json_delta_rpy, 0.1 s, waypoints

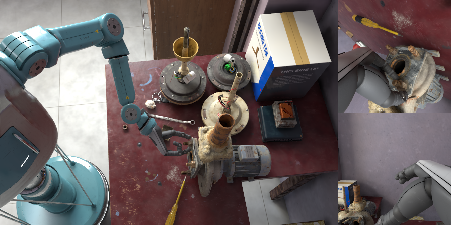R 425 -83 556, -12 79 -60, 81 43 40, 96, tips 15 -12 123, 21 106 124, 4 106 125. L 438 435 141, 73 67 -15, -55 70 45, 16, tips 15 -25 124, 15 -69 125, 6 -43 74. Camera 633 92 1256, -26 32 -91, 78 63 0

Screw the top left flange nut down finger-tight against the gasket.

{"right": {"position": {"x": 0.7, "y": -0.2, "z": -0.1}}, "left": {"position": {"x": 2.3, "y": 1.6, "z": -0.1}, "rotation": {"roll": 0.0, "pitch": 0.3, "yaw": -0.2}, "thumb": {"thumb_x": 0.0, "thumb_y": 0.3, "thumb_z": 0.1}, "index": {"index_x": 0.0, "index_y": -0.6, "index_z": 0.1}, "middle": {"middle_x": -0.2, "middle_y": -0.4, "middle_z": 0.0}}}
